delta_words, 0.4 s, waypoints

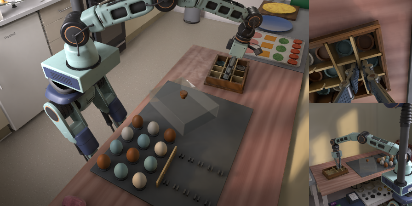R 344 674 948, -13 99 6, -40 0 -92, 12. Base. Camera 720, 0 67 74, 100 0 0

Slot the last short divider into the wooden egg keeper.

R up 6 near 1 tipaway 0 open 6 B500500500
